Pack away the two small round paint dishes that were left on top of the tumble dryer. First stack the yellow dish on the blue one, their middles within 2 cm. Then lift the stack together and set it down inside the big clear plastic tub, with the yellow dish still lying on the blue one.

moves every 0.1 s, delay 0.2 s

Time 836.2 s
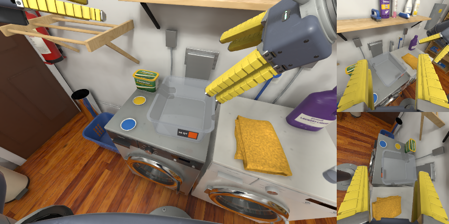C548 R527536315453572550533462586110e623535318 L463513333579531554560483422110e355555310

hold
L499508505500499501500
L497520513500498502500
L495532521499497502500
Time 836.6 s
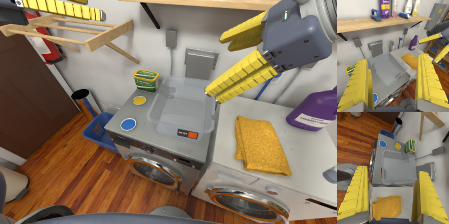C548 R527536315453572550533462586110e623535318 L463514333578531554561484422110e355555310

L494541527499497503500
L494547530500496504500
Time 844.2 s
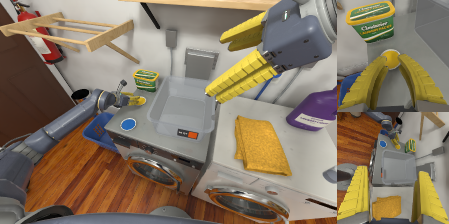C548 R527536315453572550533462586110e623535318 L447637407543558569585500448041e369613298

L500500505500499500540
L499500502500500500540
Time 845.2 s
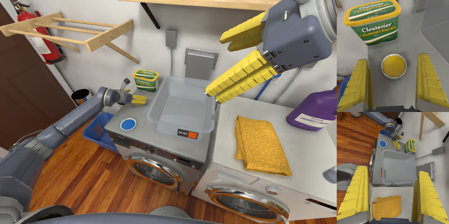C548 R527536315453572550533462586110e623535318 L449641414542558570586500449110e374615302

L504520507
L502516504
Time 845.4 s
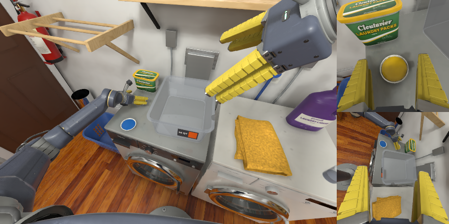C548 R527536315453572550533462586110e623535318 L451647417541558570586500449110e379618303

L501513502
L501507501
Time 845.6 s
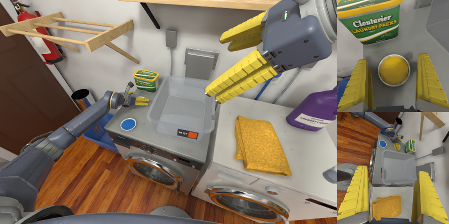C548 R527536315453572550533462586110e623535318 L451651418541558570586500450110e381620303

hold
hold
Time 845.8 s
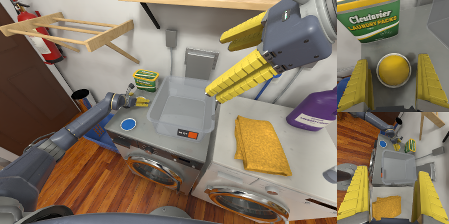C548 R527536315453572550533462586110e623535318 L451653418541558571586500450110e381620303

L500499500500500500463
hold
L500500500
hold
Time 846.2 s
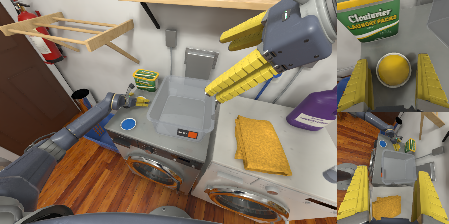C548 R527536315453572550533462586110e623535318 L451652418541558571586500450110e381620303

hold
hold
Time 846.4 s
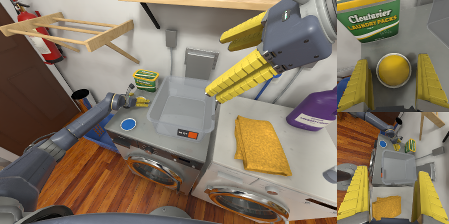C548 R527536315453572550533462586110e623535318 L451652418541558571586500450107e381620303

hold
hold
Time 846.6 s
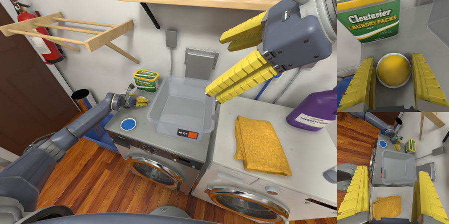C548 R527536315453572550533462586110e623535318 L451653418541558571586500450083e381620303

hold
hold
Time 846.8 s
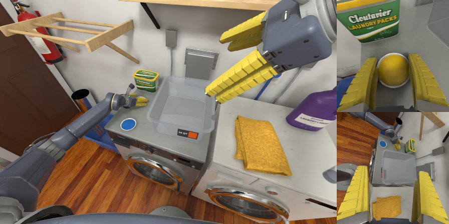C548 R527536315453572550533462586110e623535318 L451652418541558571586500450077e381620303

L500489499
L500476496
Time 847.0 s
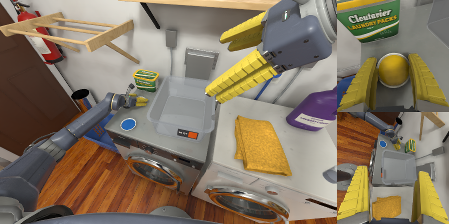C548 R527536315453572550533462586110e623535318 L451652418541558571586500450077e381620303

L498466487500501501500
L496466475500503500500
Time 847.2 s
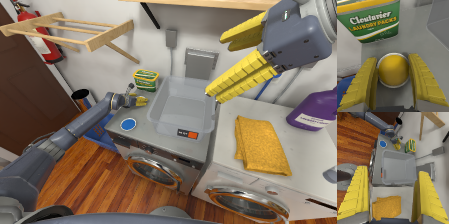C548 R527536315453572550533462586110e623535318 L451648417541558571586500450076e380619303

L493474464500504500500
L493485456500504500500
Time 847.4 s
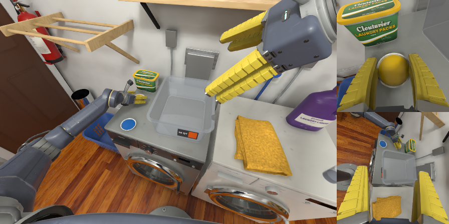C548 R527536315452572550533462586110e623535318 L450641413542558570586501449076e375616302

L493493452500504500500e469490471
L492496451499504500500
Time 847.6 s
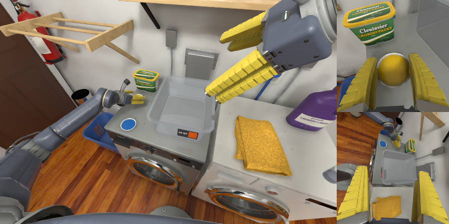C548 R527536315452572550533462586110e624535318 L449638406543558569585501447076e372615300

L491498451499505500500
L492499452500505499500
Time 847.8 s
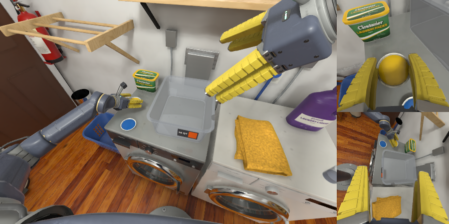C548 R527536315452572550533462586110e624535318 L447636394545558568583501444076e363612290

L493499455500504499500
L494499459499503500500
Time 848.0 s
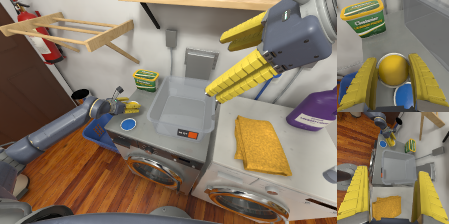C548 R527536315452572550533462586110e624535318 L445636384547558567581501442076e357610283

L495499467499503500500
L496499476500503500500
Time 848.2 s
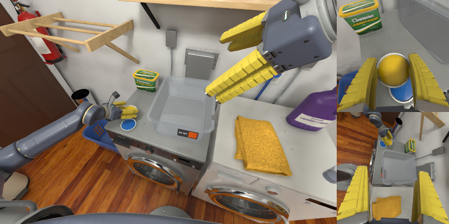C548 R527536315452572550533462586110e624535318 L444636375548558565580501440076e353607277

L497499486
L499500494
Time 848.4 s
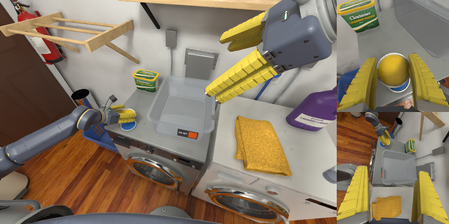C548 R527536315452572550533462586110e624535318 L443636370550558564579501439076e350605274

hold
hold
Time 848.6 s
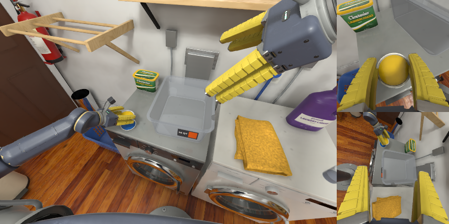C548 R527536315452572550533462586110e623535318 L443635368550558564579501438076e349605273

L500512499
L500523499e503508495
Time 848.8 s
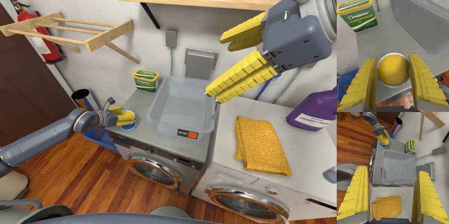C548 R527536315453572550533462586110e623535318 L443636368550558564579501438076e349605273

L500528499
L500524500
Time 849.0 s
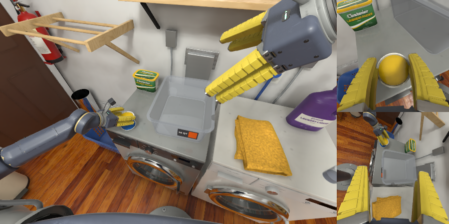C548 R527536315453572550533462586110e623535318 L443640368550558564578500438076e350606271

L500519500499499499500
L500514500499499499533
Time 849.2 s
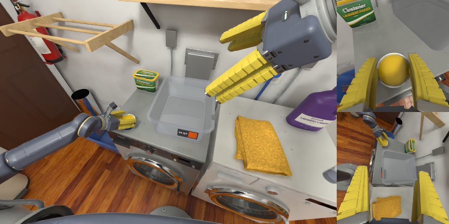C548 R527536315453572550533462586110e623535318 L443646368550558564578500438076e351609270

L499508500500500500500
hold
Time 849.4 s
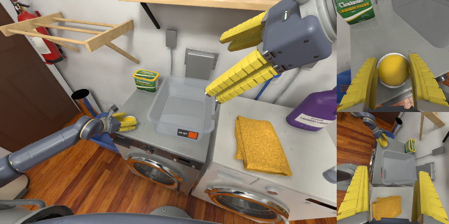C548 R527536315453572550533462586110e624535318 L443649368550558564579499439076e352610270

hold
hold
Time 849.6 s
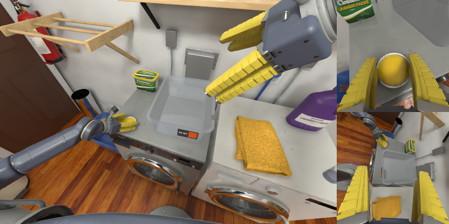C548 R527536315453572550533462586110e623535318 L443649368550558564579500438082e352611269

hold
hold
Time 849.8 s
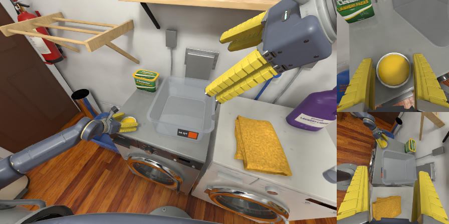C548 R527536315453572550533462586110e623535318 L443649368550558564579500438106e352611269

hold
hold
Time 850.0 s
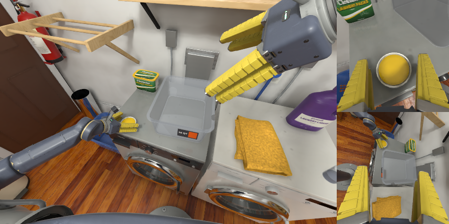C548 R527536315453572550533462586110e623535318 L443649368550558564579500438110e352611269

hold
L500502500496498503500
L500504500492496506500
L500505501490494507500
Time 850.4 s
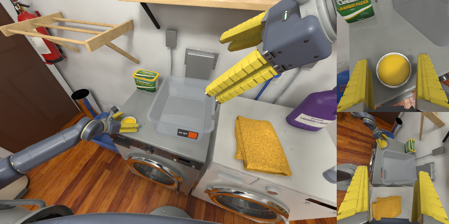C548 R527536315453572550533462586110e623535318 L443649368550558564579500438110e352611269

L500506500490494507500
L500506500490495507500
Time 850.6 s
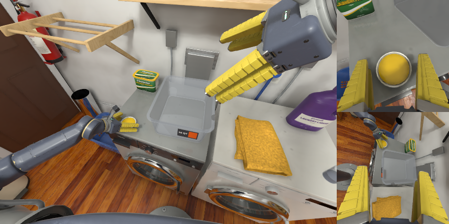C548 R527536315453572550533462586110e623535318 L443651368545565561581500441110e354611274

L500505500491496507500
L499504501492496506500
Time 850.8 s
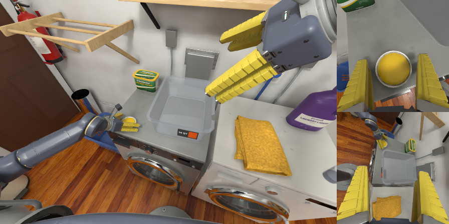C548 R527536315453572550533462586110e623535318 L443652368539571558583500445110e355611277

L500503500494496504500
L500502500496498502500
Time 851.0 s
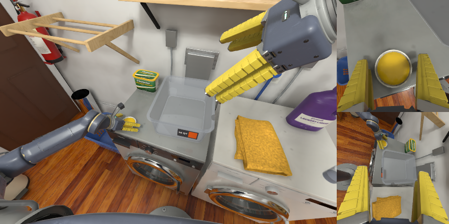C548 R527536315453572550533462586110e623535318 L443653368535575556585500447110e356611279

hold
hold
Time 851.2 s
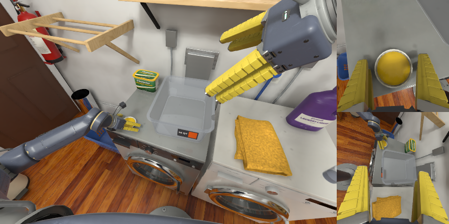C548 R527536315453572550533462586110e623535318 L443653368531579553586500450110e358611283

L500500500500500500462
hold
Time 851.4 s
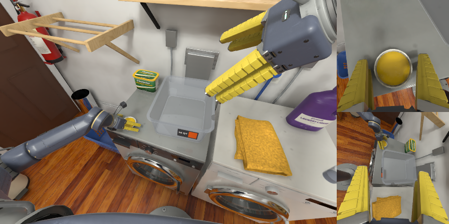C548 R527536315453572550533462586110e623535318 L443653368531580552586500449110e358611283

hold
hold
hold
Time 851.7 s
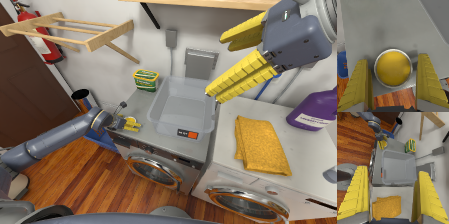C548 R527536315453572550533462586110e623535318 L443653368531580552586500449109e358611283

hold
hold
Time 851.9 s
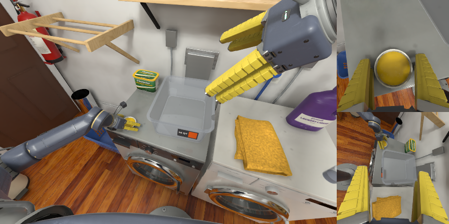C548 R527536315453572550533462586110e623535318 L443653368531580552586500449090e358611283

hold
hold
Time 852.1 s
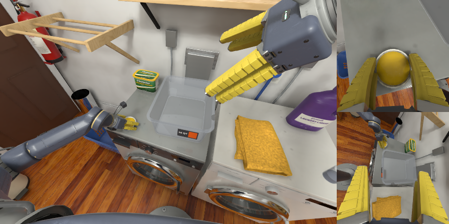C548 R527536315453572550533462586110e623535318 L443653368531580552586500449076e358611283

hold
L500488500
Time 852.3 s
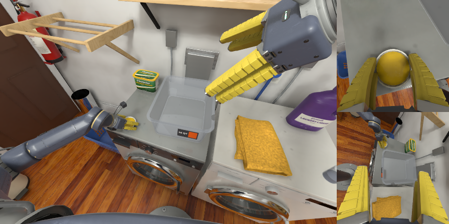C548 R527536315453572550533462586110e623535318 L443653368531580552586500450076e358611283

L500475500
L500460501
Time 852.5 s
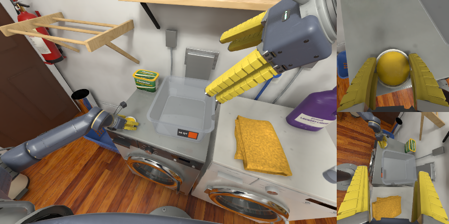C548 R527536315453572550533462586110e624535318 L443652368531580552586500450076e357610283

L502452501
L506448502
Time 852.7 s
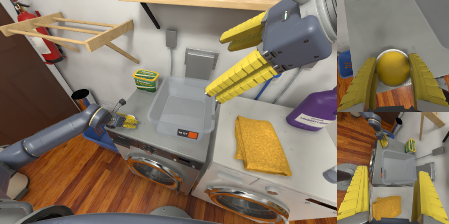C548 R527536315453572550533462586110e623535318 L443645368531580552586500450075e356607285

L510448503
L517450505
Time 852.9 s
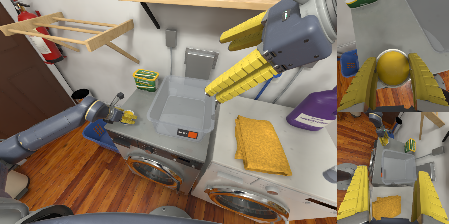C548 R527536315453572550533462586110e624535318 L444634368530580552586500450075e356603289

L523452508500499500500
L531458510
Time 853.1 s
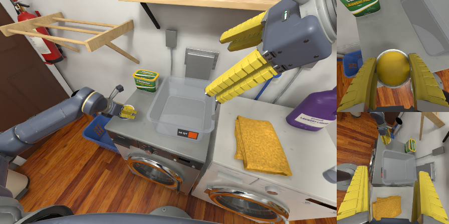C548 R527536315453572550533462586110e624535318 L447624369530580552586500450075e357599295

L536464512
L542472513
